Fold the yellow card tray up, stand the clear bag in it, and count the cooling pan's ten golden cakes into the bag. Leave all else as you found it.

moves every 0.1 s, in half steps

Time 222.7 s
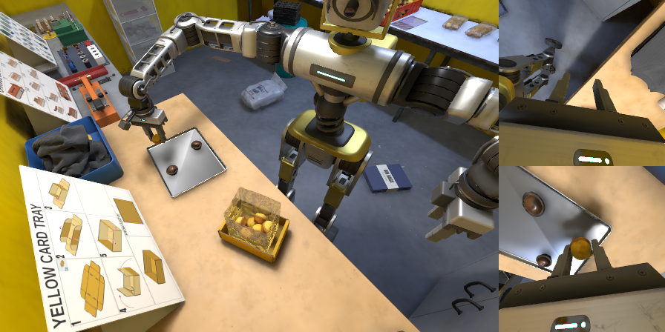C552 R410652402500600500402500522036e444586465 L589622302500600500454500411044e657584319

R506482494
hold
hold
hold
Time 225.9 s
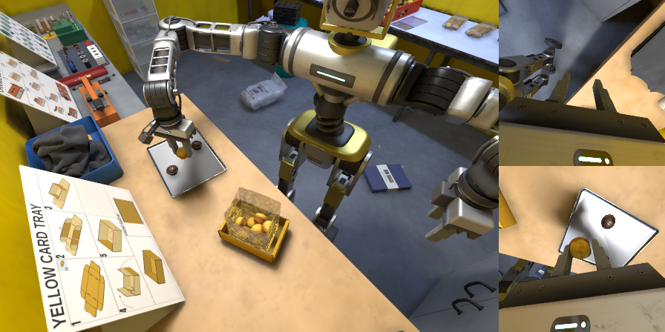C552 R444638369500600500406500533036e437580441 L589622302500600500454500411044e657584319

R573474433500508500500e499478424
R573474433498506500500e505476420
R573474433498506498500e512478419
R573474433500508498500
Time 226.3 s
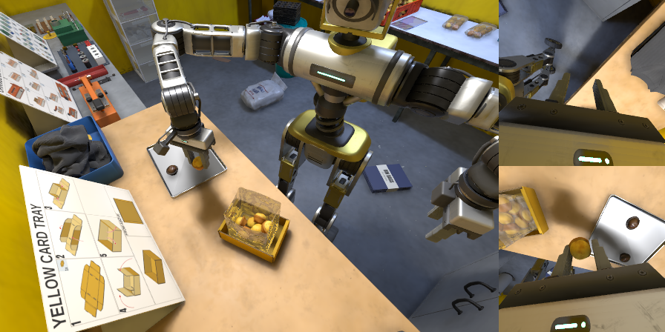C552 R460632354500600500408500538036e438576423 L589622302500600500454500411044e657584319

R573474433500508500500
R575476433500506500500
R575480433500506500500
R575484431498506500500
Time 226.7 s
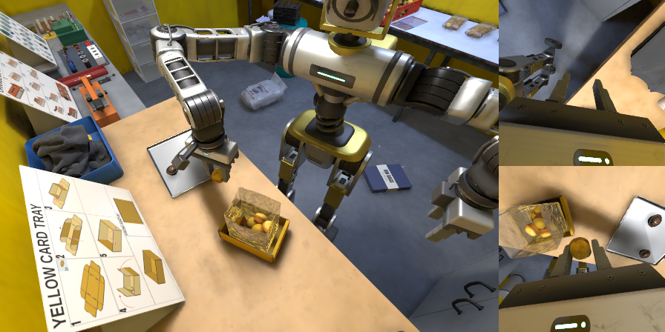C552 R476627339500600501410500543036e444572404 L589622302500600500454500411044e657584319

R575490431
R573502435
R560528444
R543556457
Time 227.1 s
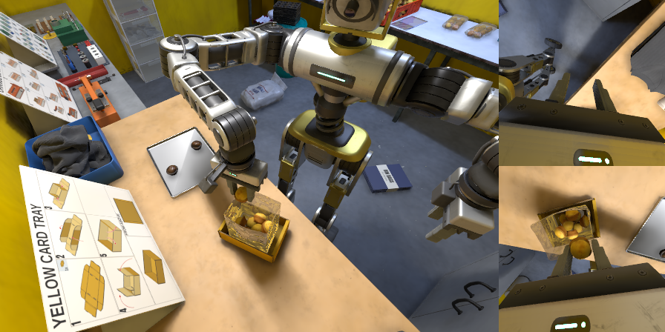C552 R491628325500600500410500544036e455572387 L589622302500600500454500411044e657584319

R518578477
R498588496
R490584505e494534500
R490572505
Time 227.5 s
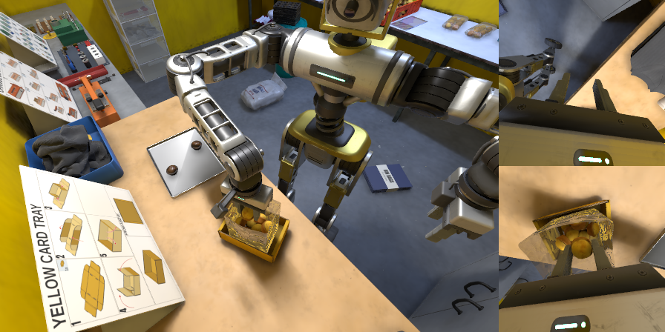C552 R493646322500600500410500544036e456581383 L589622302500600500454500411044e657584319

R494542504
R498514502
hold
hold
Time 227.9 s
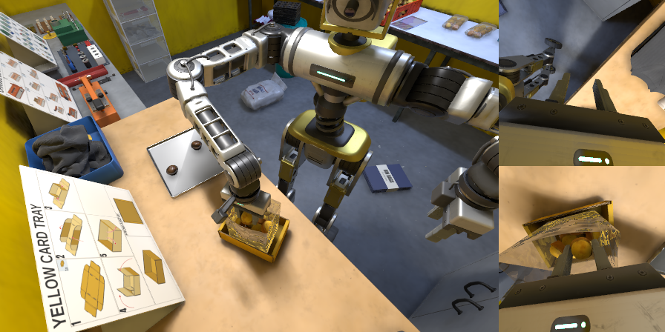C552 R492652323500600500410500544036e456583384 L589622302500600500454500411044e657584319

hold
hold
hold
R498498500
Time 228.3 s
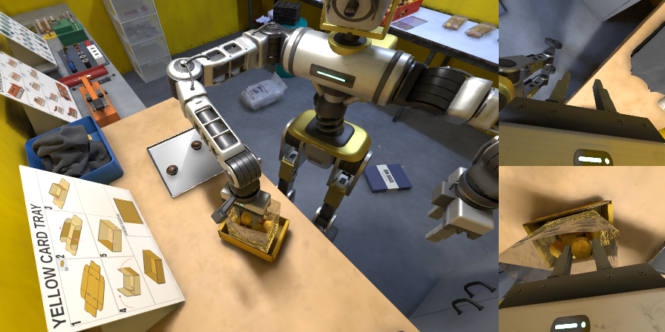C552 R492652323500600500410500544036e456583384 L589622302500600500454501411044e657584319

hold
hold
hold
hold
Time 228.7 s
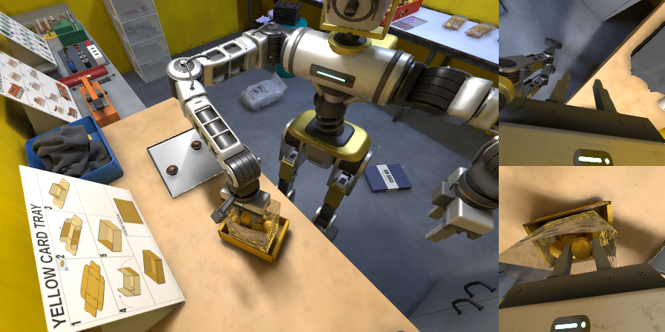C552 R492651323500600500410500544036e456583384 L589622302500600500454500411044e657584319

hold
hold
hold
hold
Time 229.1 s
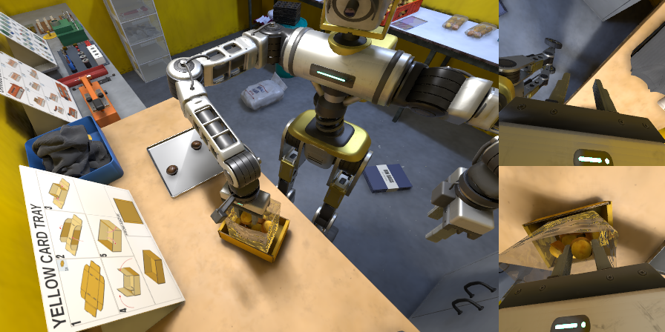C552 R492651323500600500410500544036e456583384 L589622302500600500454500411044e657584319

hold
hold
hold
R500500500500500500516
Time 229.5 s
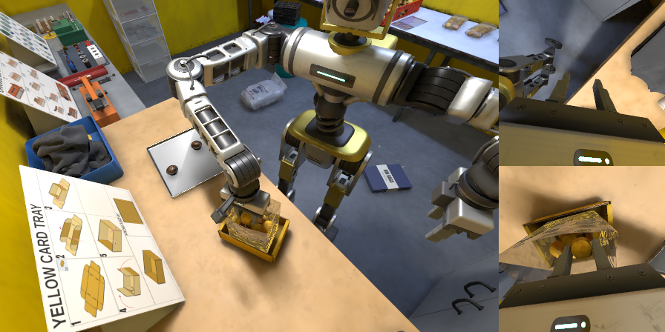C552 R492651323500600500410500544036e456583384 L589622302500600500454500411044e657584319

hold
hold
hold
R502496500
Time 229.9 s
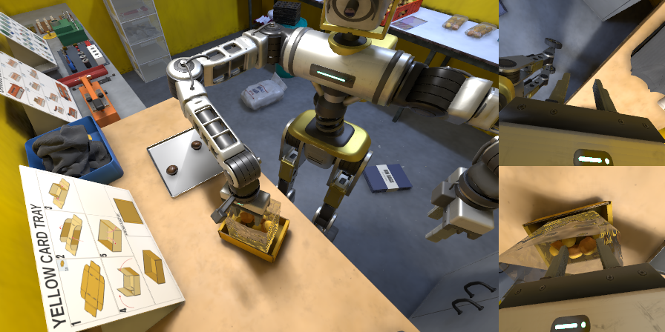C552 R492651323500600500410500544052e456583384 L589622302500600500454500411044e657584319

R504474498
R506448496
R506428496
R508416499
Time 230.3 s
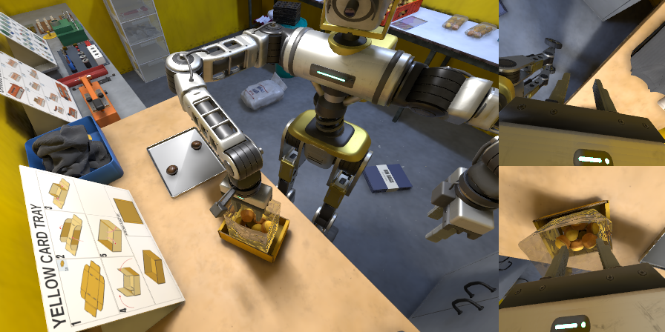C552 R493641322500600500410500544052e456578384 L589622302500600500454500411044e657584319

R514412507
R523416518
R532428536
R539442551
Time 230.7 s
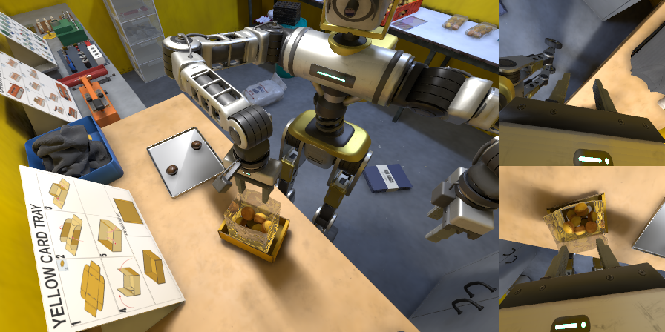C552 R498623326500600499410500544052e457569386 L589622302500600500454501411044e657584319

R539454551
R533464544
R518480527
R505492510
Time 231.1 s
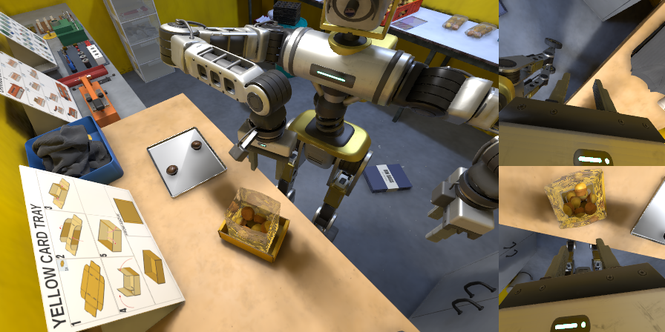C552 R505615335500600499410500544052e456564389 L589622302500600500454500411044e657584319

hold
hold
hold
hold
